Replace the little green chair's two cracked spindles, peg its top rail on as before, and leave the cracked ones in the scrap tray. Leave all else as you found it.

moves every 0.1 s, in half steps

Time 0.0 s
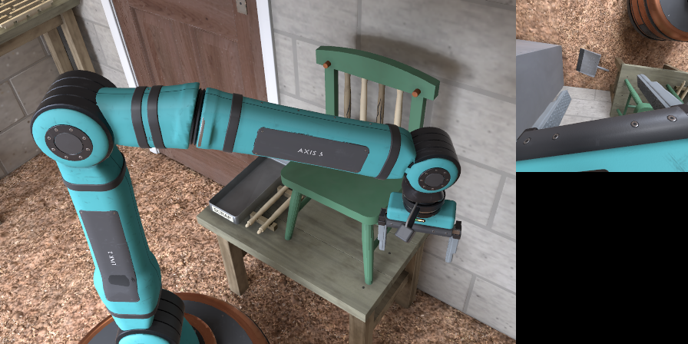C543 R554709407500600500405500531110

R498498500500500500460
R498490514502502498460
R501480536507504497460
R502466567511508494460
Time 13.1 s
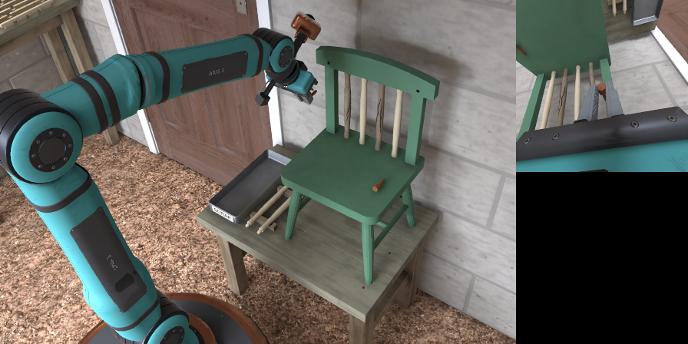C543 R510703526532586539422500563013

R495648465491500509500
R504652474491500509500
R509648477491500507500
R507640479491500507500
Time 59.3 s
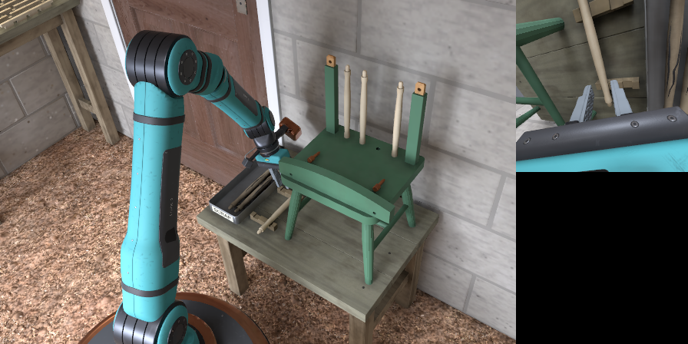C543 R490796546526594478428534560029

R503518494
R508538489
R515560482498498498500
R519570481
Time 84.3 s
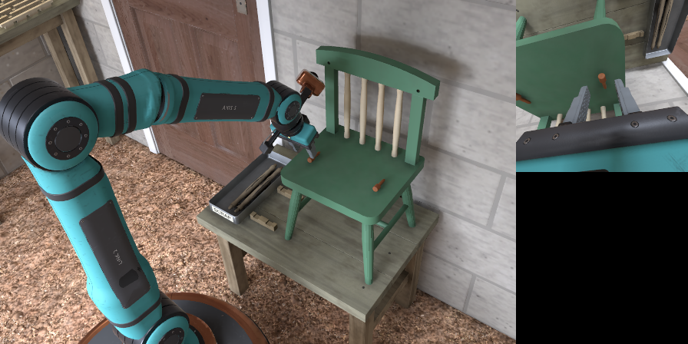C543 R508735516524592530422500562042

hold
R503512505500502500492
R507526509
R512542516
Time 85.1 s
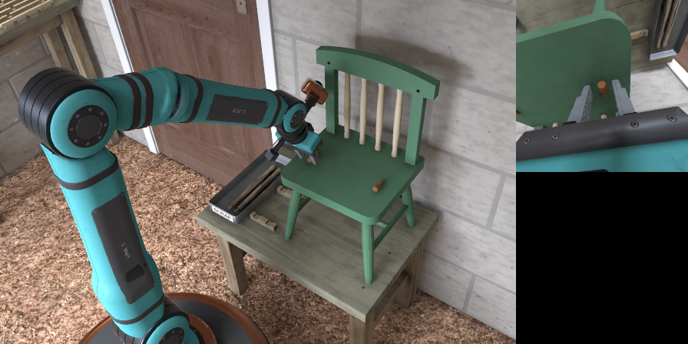C543 R510744519524592530422500563034

hold
R500502500
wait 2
R498496500502500498466
hold
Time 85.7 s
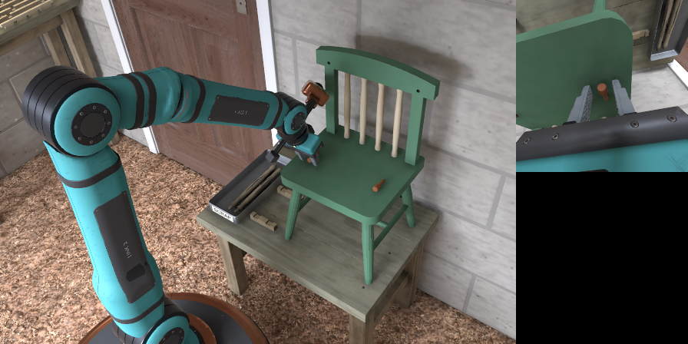C543 R511745519524592530422500563034

hold
R498498498500500500500
hold
R500498498
R500484500
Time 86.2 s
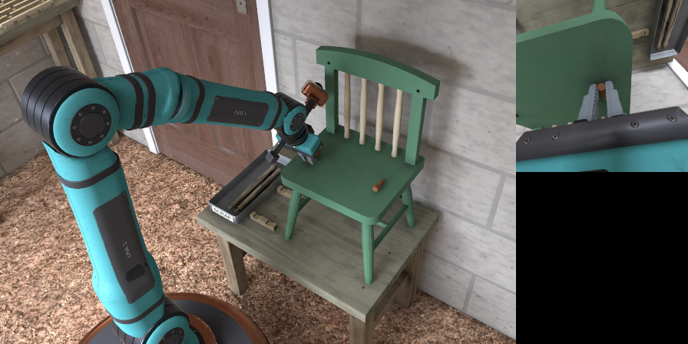C543 R511745519524592531422500563013

R500458500
R498424502
R495390505505500497500
R492368511
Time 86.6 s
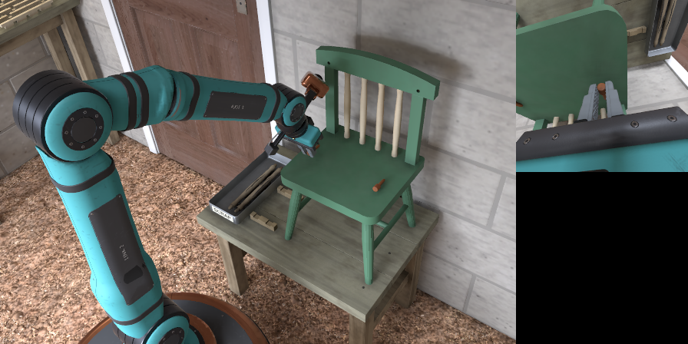C543 R511737519525592531422500563013

R490356515507500493500
R489352519507500493500
R489352519509500493500
R491352519509500493500
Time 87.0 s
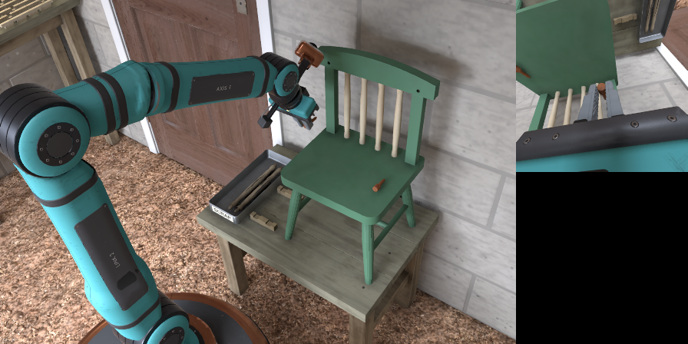C543 R509714522528590534422500563013

R491354519509500493500
R498370526509500493500
R509398534
R522434542
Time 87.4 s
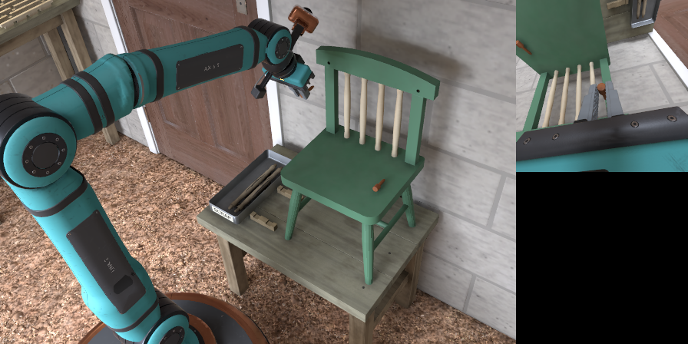C543 R509694526531587538422500563013

R530464545
R532484543
R532490541
R533494539
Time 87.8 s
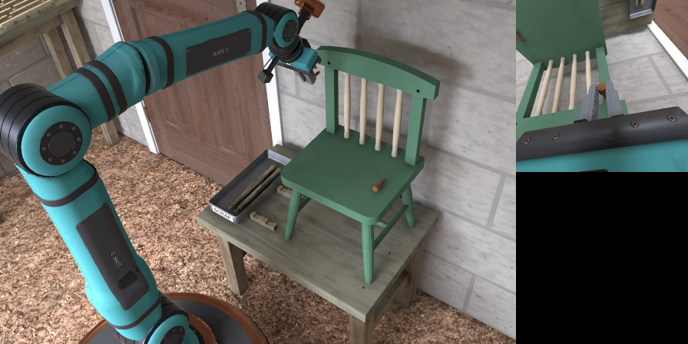C543 R514690533531587538422500563013

R531494537
R524496530
hold
hold
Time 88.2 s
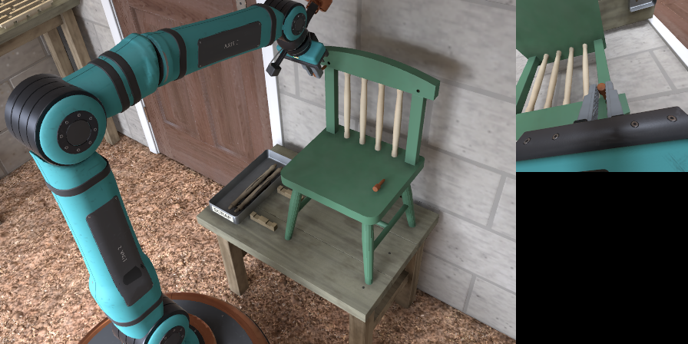C543 R518689538531587538422500563013

hold
hold
R500498500
R503498505
R507496509
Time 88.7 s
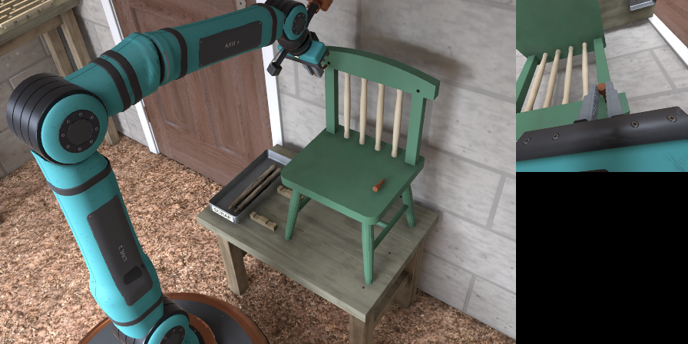C543 R518689539531587539422500563013

R510496514
R510496514
R510496514
R508498511
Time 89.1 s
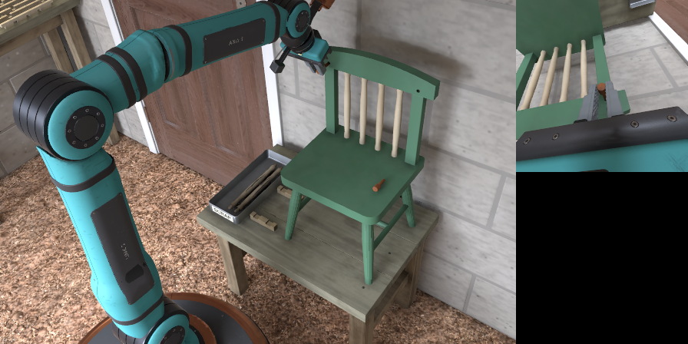C543 R520689541531587539422500563013

R510498514
R512498516
R515498520
R517496521
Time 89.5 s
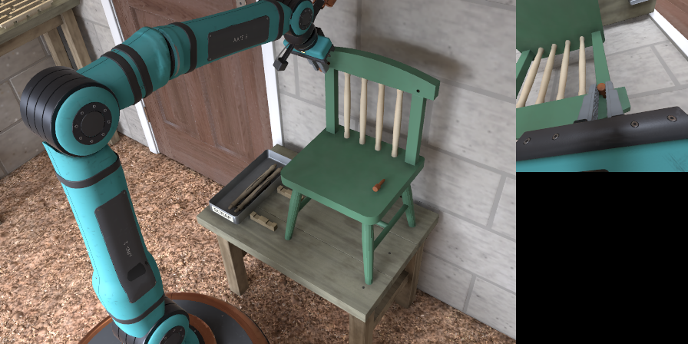C543 R522689543531587539422500563013

R517496521
R515496520
hold
R505498509
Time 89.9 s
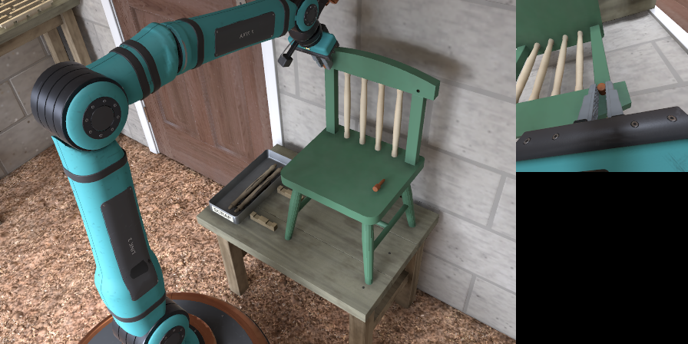C543 R525689547531587538422500563013

hold
R500498502502500498500
hold
hold
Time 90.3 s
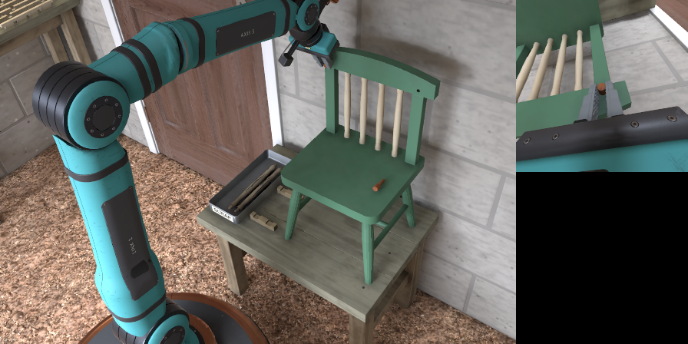C543 R525689547531587539422500563013

hold
R498498500500500500500
hold
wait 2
R498498500500500500521
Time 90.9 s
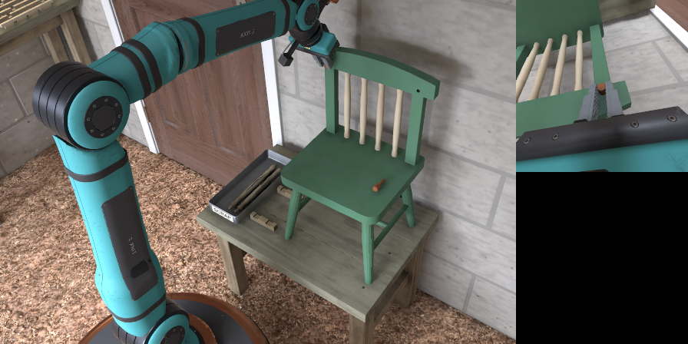C543 R525689547531587538422500563013

hold
hold
R498496498
R497496495
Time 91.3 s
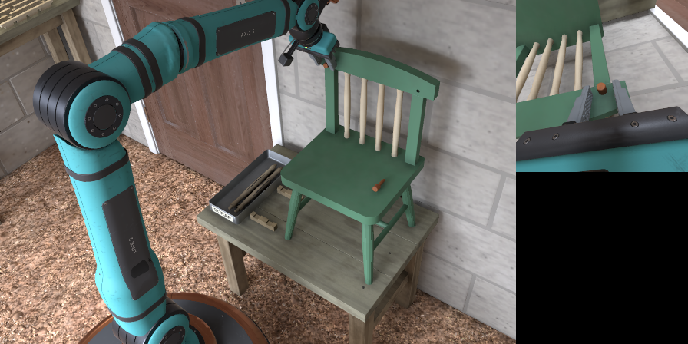C543 R525689547531587538422500563034

R485496482502500498500
R468496459
R447496436
R435496418
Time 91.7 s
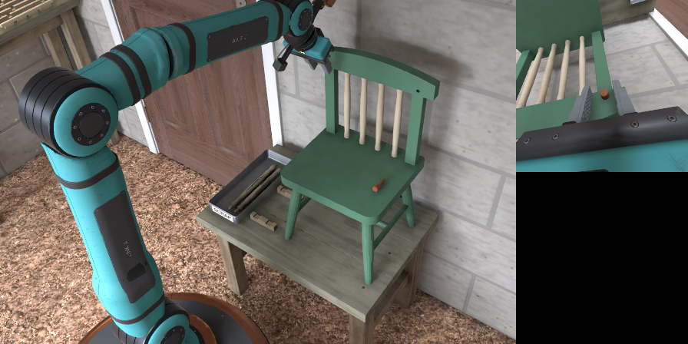C543 R521689541531587539422500563034

R439508404
R455524394498500502500
R490548391495500503500
R528570395
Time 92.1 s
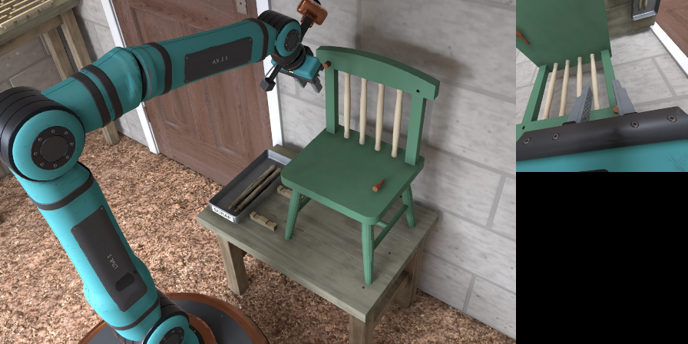C543 R515693525531587538422500563034

R557586399493500503500
R573594402493500503500
R577594402493500505500
R579594402
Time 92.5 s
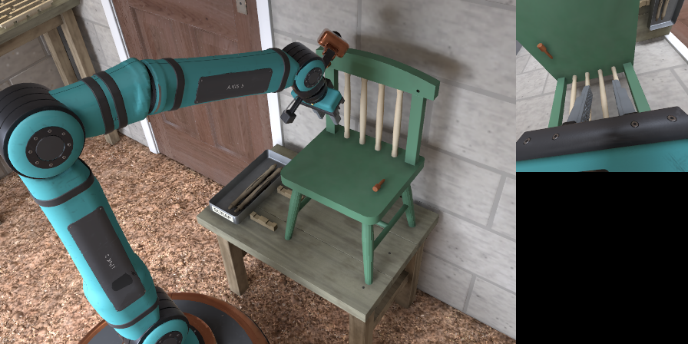C543 R526708510529589536422500563034

R579596402493500503500
R579594402493500503500
R579596404493500503500
R578594406493502503500
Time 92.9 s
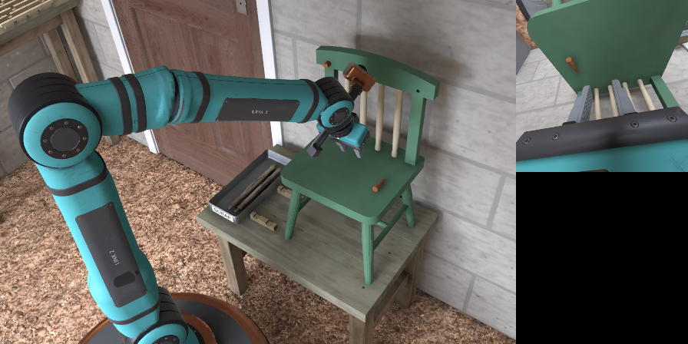C543 R538723495526590534422500562034

R569582417493502503500
R555566431
R535540455
R518520476498500500500
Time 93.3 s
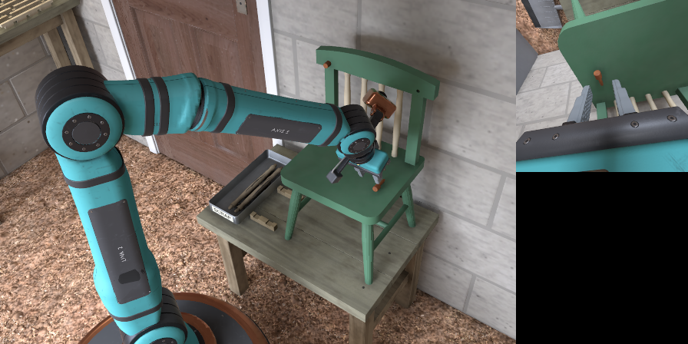C543 R547733485525591532422500563034

R505506491
hold
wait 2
R504512503500498500500
R507528505
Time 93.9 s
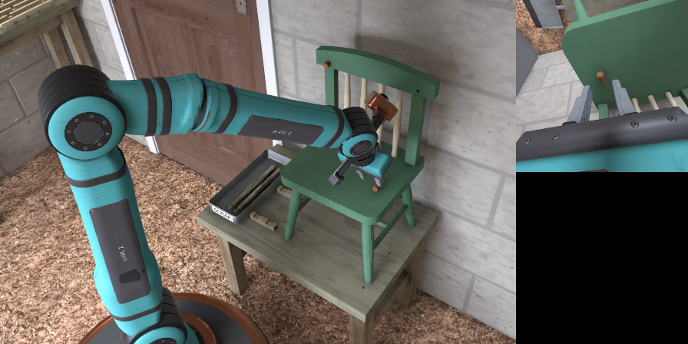C543 R547734485525591531422500563034

R513546510500496500500
R512552512
R510546512
R507538509
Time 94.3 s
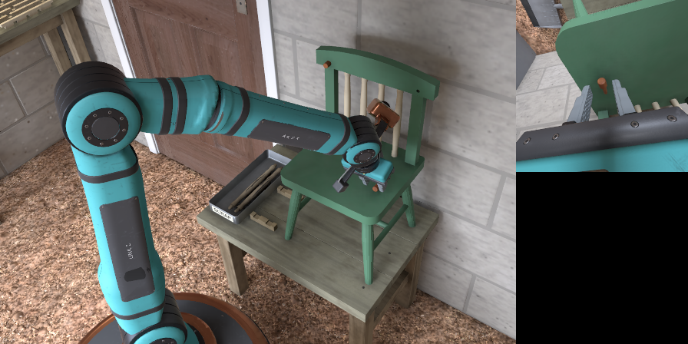C543 R549742486525592532421500561034

R503522507
hold
hold
hold
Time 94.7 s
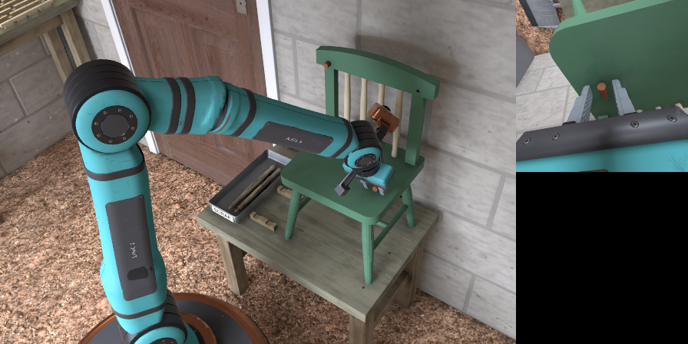C543 R550745487525592532421500561034

R498498500
hold
R498498500500500500466
hold
hold
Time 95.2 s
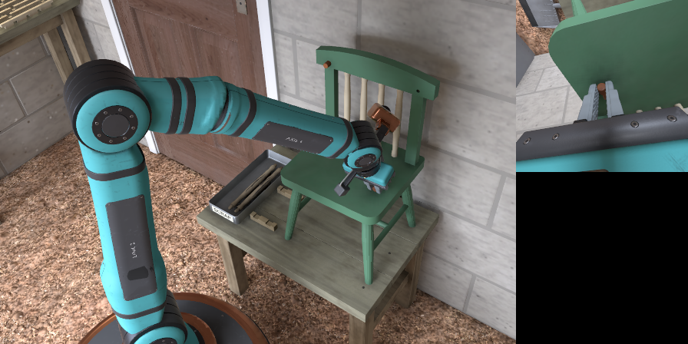C543 R550745487525592532421500561013

hold
R498492498
R498470498
R500438498
R506400501502500498500
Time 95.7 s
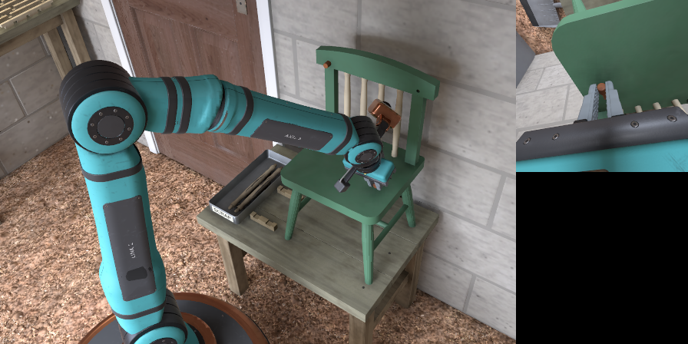C543 R550740487525592532421500561013

R512372502505500497500
R520354503507500495500
R524348503509502493500
R526346502509502493500
